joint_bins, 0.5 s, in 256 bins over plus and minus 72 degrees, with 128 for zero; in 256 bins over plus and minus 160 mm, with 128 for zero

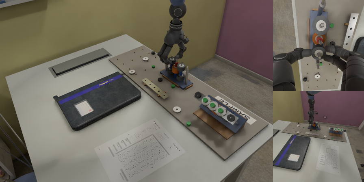R joints 87 67 -109 76 -72 7 -41, 703 -721 107, -6 5 -100, -76 64 8, 32, tips 0 -29 158, 15 26 160, -15 25 160. Torso joints 792. Base. Camera -230 -836 705, 72 25 -65, 27 -96 -7

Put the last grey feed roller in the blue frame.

134 137 132 144 120 123 134 74 128 121 129 128 135 129 128 135 129 128 128 128 128
